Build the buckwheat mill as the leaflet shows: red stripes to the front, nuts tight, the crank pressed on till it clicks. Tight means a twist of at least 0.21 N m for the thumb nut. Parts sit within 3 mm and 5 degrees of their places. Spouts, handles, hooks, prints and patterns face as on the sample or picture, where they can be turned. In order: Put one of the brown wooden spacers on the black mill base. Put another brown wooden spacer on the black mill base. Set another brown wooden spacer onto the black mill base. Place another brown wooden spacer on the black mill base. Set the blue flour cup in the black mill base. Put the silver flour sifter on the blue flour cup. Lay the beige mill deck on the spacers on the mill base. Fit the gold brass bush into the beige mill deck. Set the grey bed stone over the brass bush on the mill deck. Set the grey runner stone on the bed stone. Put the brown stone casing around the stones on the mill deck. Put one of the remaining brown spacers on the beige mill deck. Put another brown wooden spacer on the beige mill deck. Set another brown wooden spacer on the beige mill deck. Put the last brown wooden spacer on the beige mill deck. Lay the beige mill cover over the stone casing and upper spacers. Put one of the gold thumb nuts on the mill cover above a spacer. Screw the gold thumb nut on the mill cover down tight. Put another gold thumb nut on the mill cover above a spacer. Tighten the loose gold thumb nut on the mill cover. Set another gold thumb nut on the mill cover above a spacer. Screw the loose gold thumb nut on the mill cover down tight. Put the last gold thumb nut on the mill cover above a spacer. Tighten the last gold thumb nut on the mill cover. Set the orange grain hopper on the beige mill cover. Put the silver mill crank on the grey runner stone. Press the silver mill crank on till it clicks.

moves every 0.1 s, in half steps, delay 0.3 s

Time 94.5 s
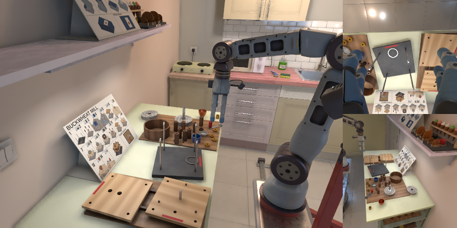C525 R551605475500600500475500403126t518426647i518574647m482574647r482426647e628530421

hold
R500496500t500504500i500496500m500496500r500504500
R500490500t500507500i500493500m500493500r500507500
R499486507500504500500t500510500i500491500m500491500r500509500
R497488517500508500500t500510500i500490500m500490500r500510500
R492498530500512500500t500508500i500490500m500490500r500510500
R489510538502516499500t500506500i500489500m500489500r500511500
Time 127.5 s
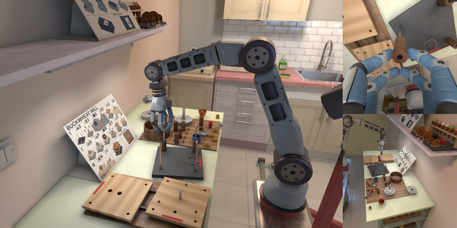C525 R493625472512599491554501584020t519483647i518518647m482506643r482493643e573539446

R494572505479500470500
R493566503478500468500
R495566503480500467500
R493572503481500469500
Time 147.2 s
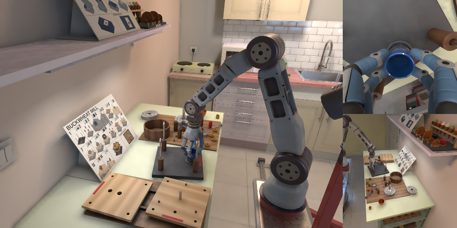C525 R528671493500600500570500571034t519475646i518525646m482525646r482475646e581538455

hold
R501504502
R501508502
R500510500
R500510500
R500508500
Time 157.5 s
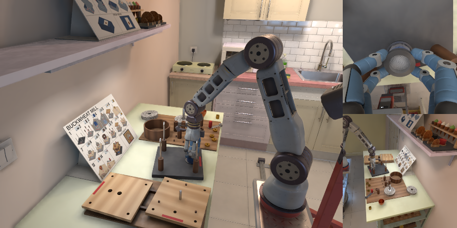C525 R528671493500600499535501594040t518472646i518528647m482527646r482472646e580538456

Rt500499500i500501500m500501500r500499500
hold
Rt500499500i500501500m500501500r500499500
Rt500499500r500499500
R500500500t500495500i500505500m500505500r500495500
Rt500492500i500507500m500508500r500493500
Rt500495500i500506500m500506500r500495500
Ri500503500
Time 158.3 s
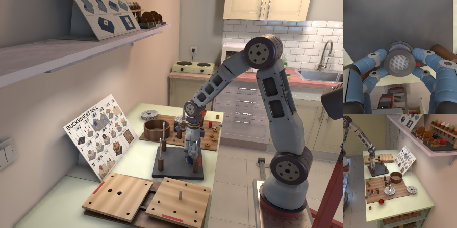C525 R528671493500600498535501594043t518470647i518529647m482529646r482470646e580538456

R500498500
R500482500
R500460500
R500426500
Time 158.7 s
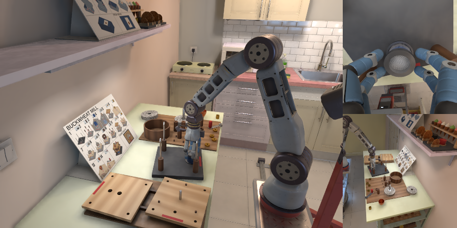C525 R528671493500600498535501594055t518464647i518535647m482535646r482465646e580538456

R498400501
R498378501
R498372496500498500500t500502500i500498500m500499500r500502500
R496378473500490500500t500505500i500495500m500495500r500505500
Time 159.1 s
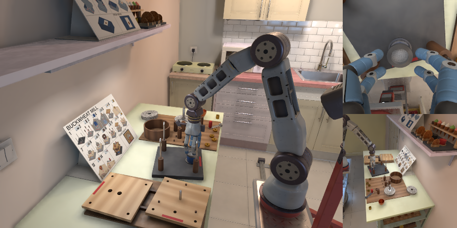C525 R528660493500600499535501594055t518464647i518535647m482535646r482465646e585536452

R490396445500480500500t500508500i500492500m500492500r500508500
R482432409500472500500t500510500i500489500m500489500r500510500
R479470384500468500500t500511500i500488500m500488500r500511500
R477506371499464498500t500511500i500489500m500489500r500511500
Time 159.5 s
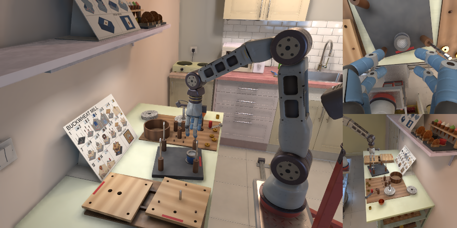C525 R527635490500600499531501595049t518467647i518532647m482533646r482467646e597531443

R476528372500462500500t500504499i500494499m500495499r500506499
R475548375498460501500t500501500i500499500m500499500r500501500
R477560380498460501500t500502500i500498500m500498500r500501500
R479574388498462501500i500496499m500497499r500503499
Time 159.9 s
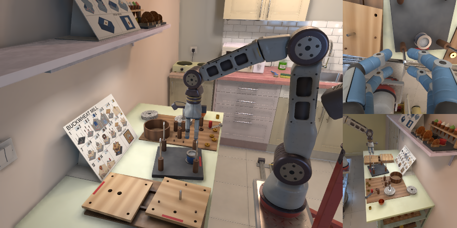C525 R523630466501600500508500600023t518481647i518519647m482520646r482480647e604530435

R480582392498464501500t500508497i500488496m500489496r500512496
R482590400498468501500t500501500i500500501m500499500r500502500
R483594413500472500500t500503500i500497500m500497500r500503500
R488584442498482501500t500497502i500505502m500504503r500496503
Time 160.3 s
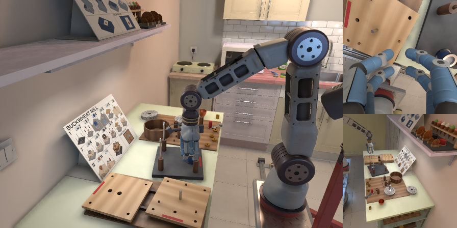C525 R519642443500600500481500598017t518483646i518516646m482517646r482482646e601530432

R494566468498490501500
R499536487r500497501
Rm500501500
R500502500
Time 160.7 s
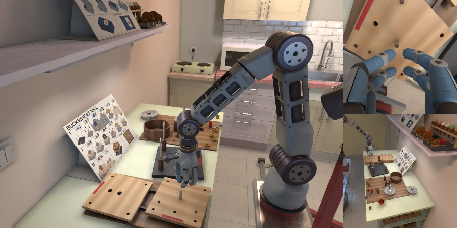C525 R516660427500600500465500594014t518485646i518514646m482515646r482485646e588533429

Ri500501500
hold
R500506500
R498514501
R498522501
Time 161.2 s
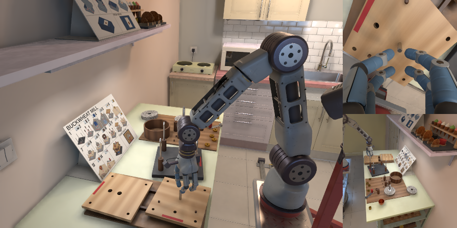C525 R516663426500600500464500593017t518483647i518516646m482517647r482483647e584534429

R500524500
R500522500
R500518500t500502500i500499500m500498500r500502500
R500512500t500506500i500495500m500495500r500505500
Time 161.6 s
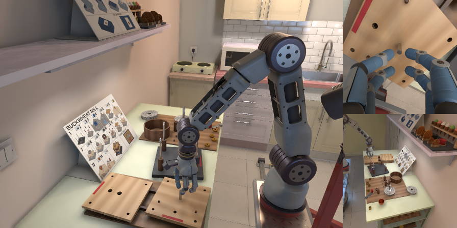C525 R516665426500600500464500593018t518483647i518517646m482517647r482483647e582534429

R500506500r500505500
Rt500506500i500495500m500495500r500505500
Rt500501500i500495500m500495500r500505500
Ri500498500m500495500r500505500
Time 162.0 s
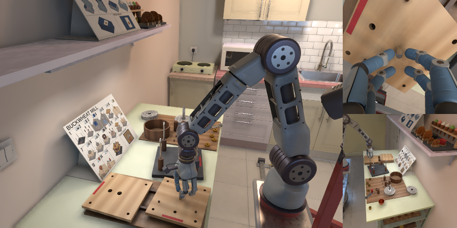C525 R516669426500600500464500593014t518486647i518516647m482515647r482485647e579535429

R500498500i500500499m500495500r500505500
Rt500500499m500495500r500505500
Rt500515493i500480491m500482491r500518491
Rt500528484i500463477m500467476r500534476
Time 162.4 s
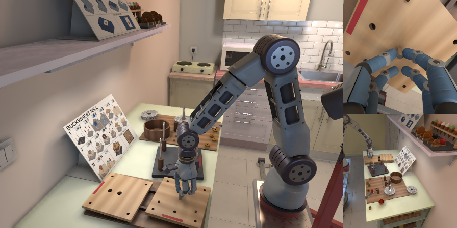C525 R516669426500600500464500593008t518488647i518512647m482509647r482491647e579535429

Rt500535477i500453464m500457462r500543462
R500498500m500458464
R500486500r500541464
R500468500m500459465r500541465
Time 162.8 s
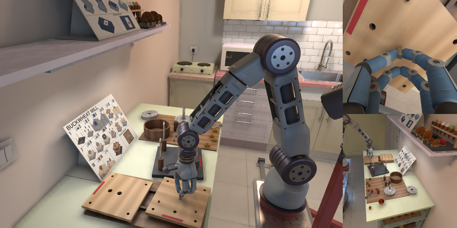C525 R516669426500600500464500593003t518491646i518510646m482504645r482495645e579535429

R500448500
R500430500
R500412500
R500400500500498500500
R498394505500490500500
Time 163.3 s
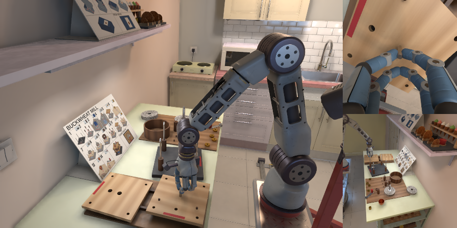C525 R516664426500600500464500593003t518491646i518510646m482504645r482495645e583534429

R499394512500482500500
R497402528500468500500
R496412544500456500500
R496426557500452500500
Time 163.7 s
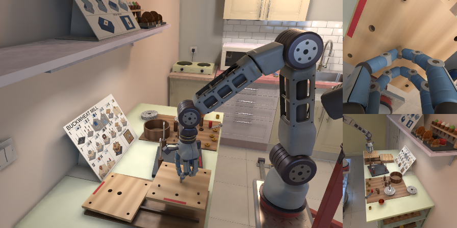C525 R516645426500600500461500592003t518491646i518510646m482504645r482495645e596531429

R496436562500450500500
R494446562500450500500
R492452563500450500500
R493458565500450500500
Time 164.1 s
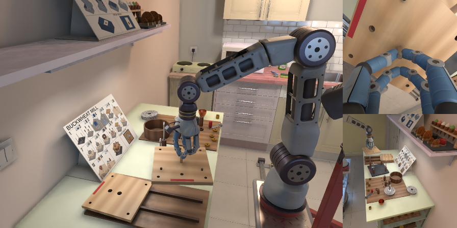C525 R515627434500600500438500578003t518491646i518510646m482504645r482495645e604530430

R493462565500450500500
R495464564500450500500
R493468565500450500500
R493474565500450500500
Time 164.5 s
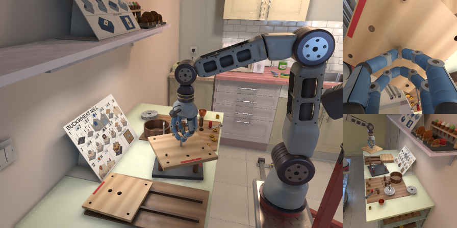C525 R514617448500600499414501552003t518491646i518510646m482504645r482495645e604530432

R492478568501450502500
R493482570503450501500
R491488570502450499500
R492496572500450500500
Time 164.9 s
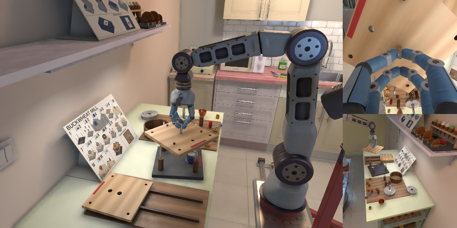C525 R512611461500600499402501519003t518491646i518510646m482504645r482495645e601530434

R493502574500450500500
R494508578500450500500
R493520579500450500500
R495536575500452500500
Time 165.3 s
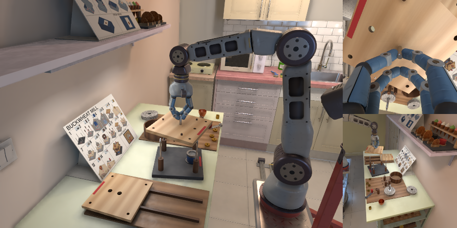C525 R511609476500600500401500484003t518491646i518510646m482504645r482495645e596531438

R495550564500458500500
R498552543500474500500
R499546522
R501524506
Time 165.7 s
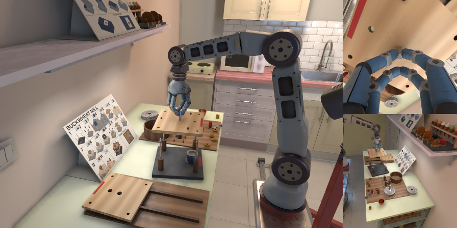C525 R509614492500600499413500451003t518491646i518510646m482504645r482495645e590533445

hold
R499498498
hold
R500498500
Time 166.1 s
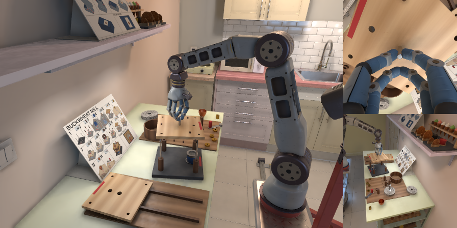C525 R509623498500600499419500441003t518491646i518510646m482504645r482495645e586535449

hold
R503500501500504500500
R504504500500510500500
R504504500500512500500
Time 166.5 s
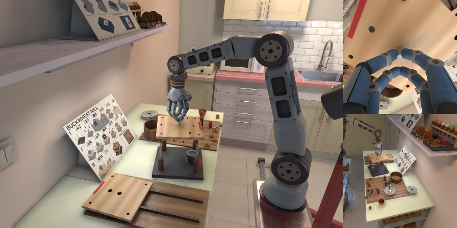C525 R509623498500600499419500441003t518491646i518510646m482504645r482495645e586535449

R503500501500508500500
hold
hold
hold
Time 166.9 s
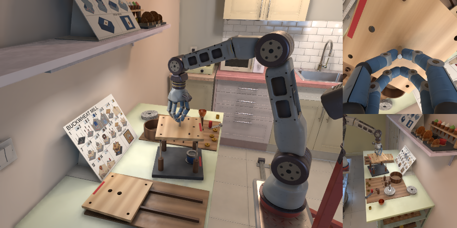C525 R509624498500600500416500446003t518491646i518510646m482504645r482495645e586535448

R500500500
R500504500499502498500
R500508500
R498508501
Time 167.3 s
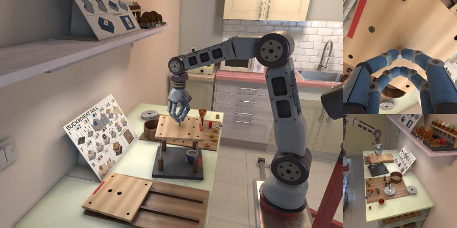C525 R509624498500600500415500447003t518491646i518510646m482504645r482495645e586535448

R500508500
R500508500
R500504500
R500502500
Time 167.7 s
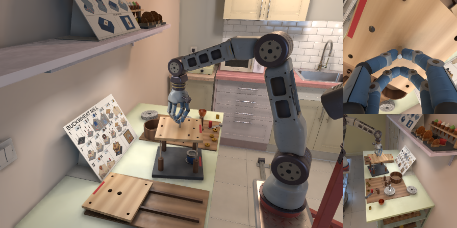C525 R509626498501600500415500447003t518491646i518510646m482504645r482495645e586535449

hold
hold
hold
R500522500
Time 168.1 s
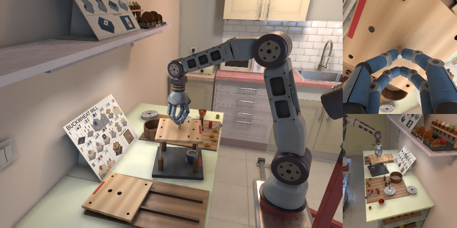C525 R509628498501600500415500447003t518491646i518510646m482504645r482495645e585535449

R500550500
R500570500
R502570499
R500570500
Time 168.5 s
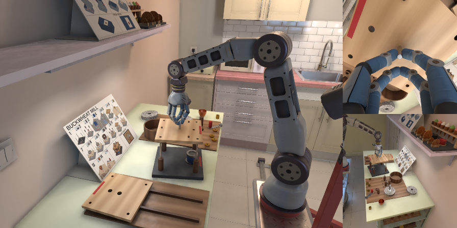C525 R509629498501600500415500447003t518491646i518510646m482504645r482495645e585535449

R500566500
R500554500
R502536499
R500516500
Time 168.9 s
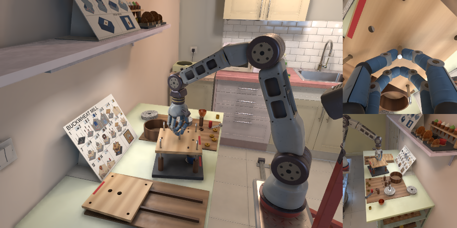C525 R509644498501600500415500447003t518491646i518510646m482504645r482495645e580537452

hold
hold
hold
R500500500t500518491i499474486m500476486r500524486
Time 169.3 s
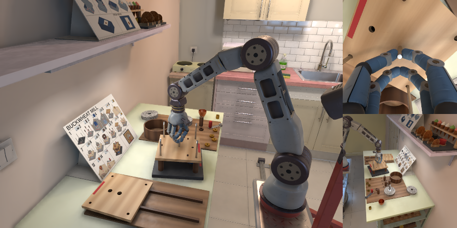C525 R509653498501600500415500447003t518491646i518510646m482504645r482495645e577539455

Rt500501500i500499500m500499500r500501500
Rt500499500i500501500m500501500r500499500
hold
Rt500500499m500500499
Rt500500499i500500499r500500499
Rt500496500i500504500m500504500r500496500
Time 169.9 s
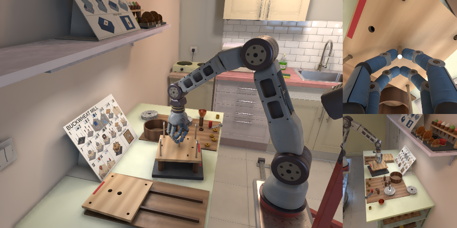C525 R509653498501600500415500447008t518489647i518512647m482507646r482493646e577539455

Rt500493500i500507500m500508500r500492500
Rm500508501r500492501
Rt500498500i500502500m500506501r500494501
R500496500i500499500
R500474500m500502500r500498500
R500450500
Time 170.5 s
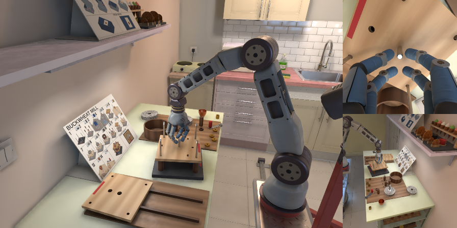C525 R509653498501600500415500447020t518482646i518518646m482513646r482487646e577539455

R500438500
R500444500
R500466500
R500488500
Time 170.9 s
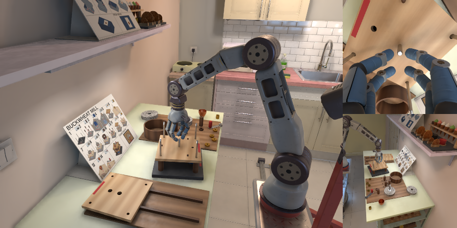C525 R510648498501600500415500447019t518483646i518517646m482516646r482484646e579538453

hold
hold
hold
B500496500
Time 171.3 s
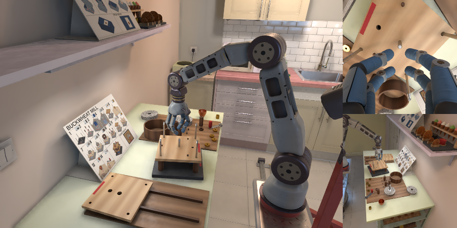C525 R509640498501600500415500447019t518483646i518517646m482517646r482483646e581537452

B500488500
R500500500 B500478500
B500469500
B500462500
B500454500
B500447500
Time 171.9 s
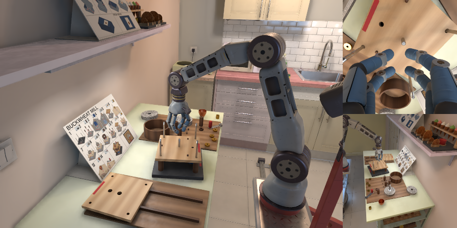C525 R511640502501600500415500447019t518483646i518517646m482517646r482483646e583537456

B500441501
B500436501
B500431500
B500428500
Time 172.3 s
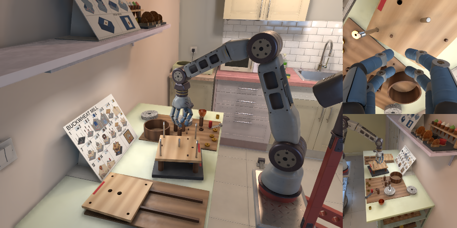C525 R515640519501600500415500447019t518483646i518517646m482517646r482483646e587537473

B500426500
B500425501
B500425500
B500427500
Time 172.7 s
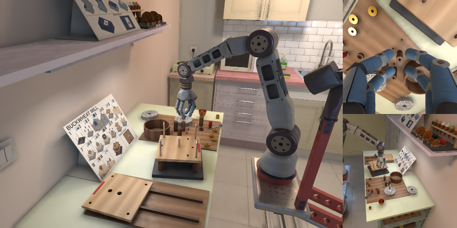C525 R522640546501600500415500447019t518483646i518517646m482517646r482483646e594537500

B500429500
B500432501
B500436501
B500442500
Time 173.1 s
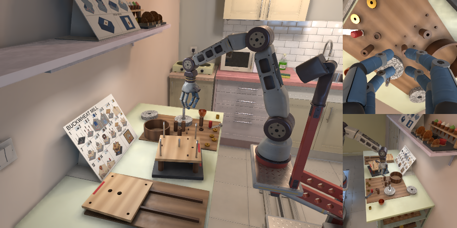C525 R529640575501600499415500447019t518483646i518517646m482517646r482483646e601537529

B500449500
B499456500
B499463500
B500471500
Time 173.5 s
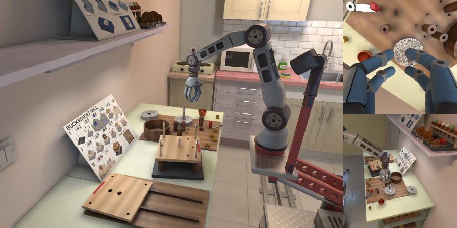C525 R536640601501600499415500447019t518483646i518517646m482517646r482483646e608537555

B501480500
B500490500
hold
hold
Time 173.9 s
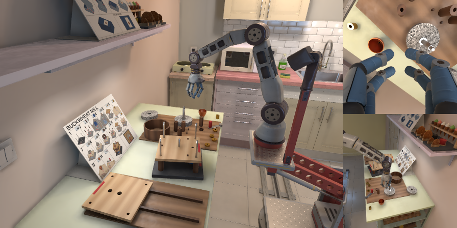C525 R540640616501600499415500447019t518483646i518517646m482517646r482483646e612537570

hold
hold
hold
R508490503t500496500i500504500m500505500r500496500
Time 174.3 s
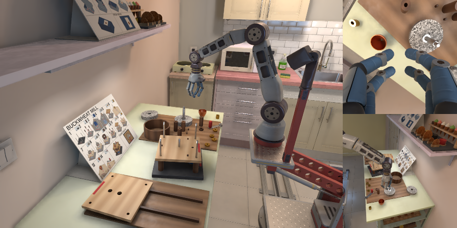C525 R540640618501600499415500447019t518483646i518517646m482517646r482483646e613537573

R520488506501502502500t500493500i500507500m500507500r500493500
R548510513504506503500
R572546517505508502500
R588570523508510503500
R592578523511512504500
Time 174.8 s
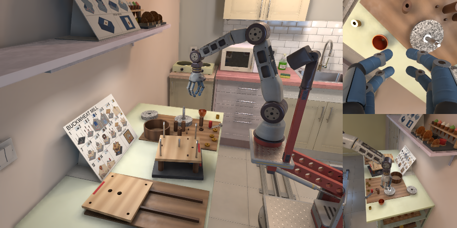C525 R542639619500600500415500447025t518479646i518520646m482520646r482480646e614536572

R595582524511514504500
R594582522509514505500
R592584523509512505500
R584582520508512503500
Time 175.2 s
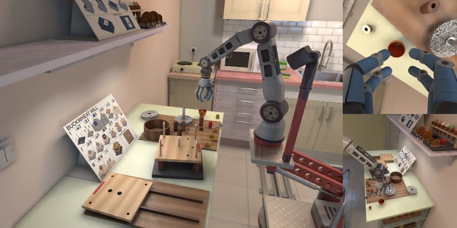C525 R559651624498600505411500453032t518476646i518524646m482523646r482476646e621534572

R562572515505508502500
R538556511504504503500
R518532505503502501500
R507512501
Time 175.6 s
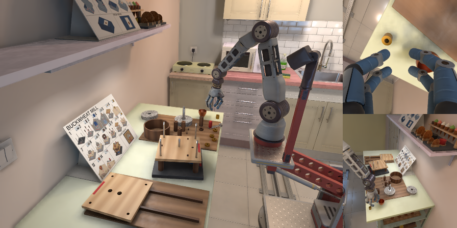C525 R577668628495599511408500462032t518476646i518524646m482524646r482476646e623534576

hold
hold
R500510500
R501522502
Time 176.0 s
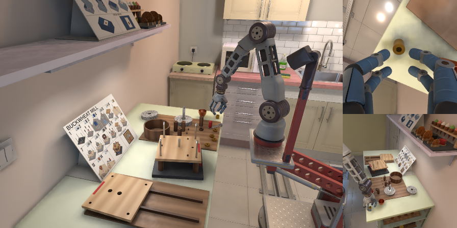C525 R582676630494599513407499464032t518476646i518524646m482524646r482476646e622536580

R501530502
R500526500t500501500i500499500m500499500r500501500
R500518500t500505500i500496500m500495500r500505500
Rt500508500i500492500m500492500r500508500
